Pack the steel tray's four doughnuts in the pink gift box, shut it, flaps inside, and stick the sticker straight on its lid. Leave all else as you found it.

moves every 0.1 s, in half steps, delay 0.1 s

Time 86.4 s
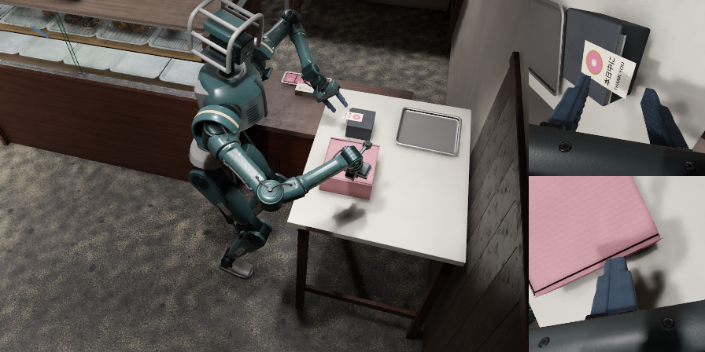C549 R576838540522589540587500451000e497798486 L573848643561577481427564522054e520789724

L529538492
L525532493e527502482
L517524494
L509510496
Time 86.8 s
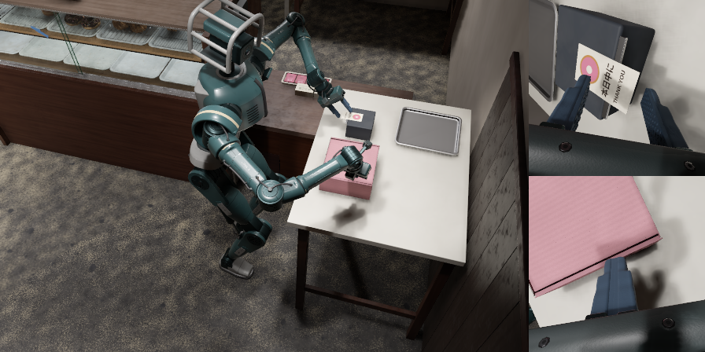C549 R576838540522589540587500451000e497798486 L579856642561577481426564522054e524790721

hold
hold
L500500500500500500460
L500500500500500500460
L500500500500500500460
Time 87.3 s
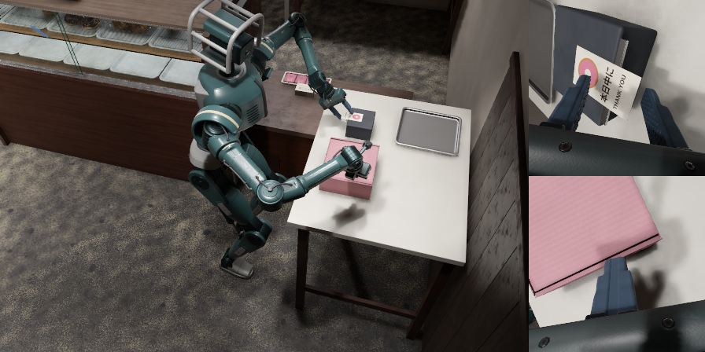C549 R576838540522589540587500451000e497798486 L580857642561577481427564522054e526790720

L500500500500500500460
L500500500500500500464
hold
hold
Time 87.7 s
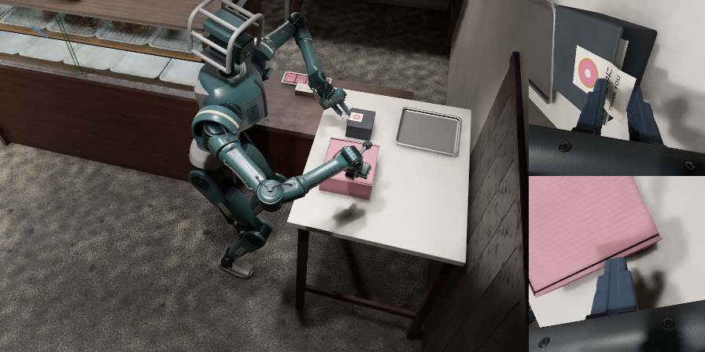C549 R576838540522589540587500451000e497798486 L580857642561577481427564522018e526790720

hold
hold
hold
hold
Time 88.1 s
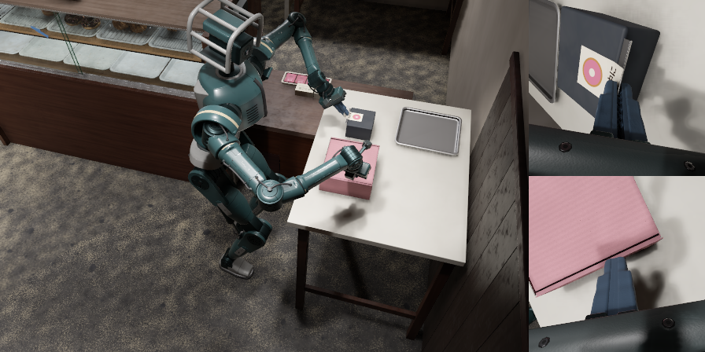C549 R576838540522589540587500451000e497798486 L580856642563576481428565522002e525790721

hold
hold
L498510502
L497508503
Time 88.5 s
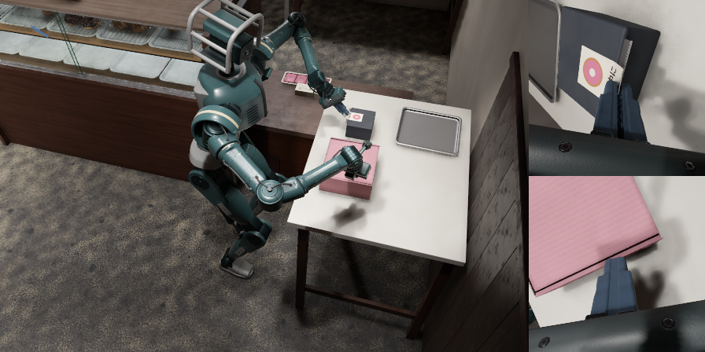C549 R576838540522589540587500451000e497798486 L580855642563575481428566522002e525790721

L495506503
R502500502 L493504504
L493498504
L491490504
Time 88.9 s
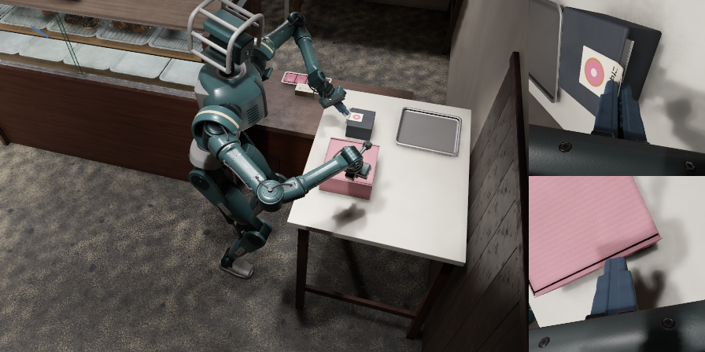C549 R576838540522589540587500451000e497798486 L580855642563575481428566522001e525790721

L489474504
L489458504
L500442500
L507432496
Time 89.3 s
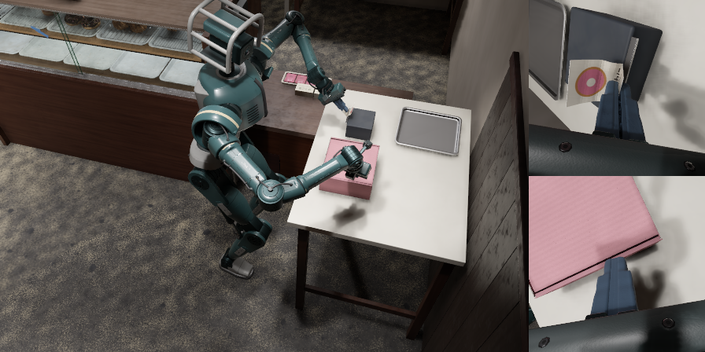C549 R576838540522589540587500451000e497798486 L579850642562576481427565522000e523789722

L517416492499500496500
L522408481498500492500
L515428448498500490500
L506456413497498488500e583482437
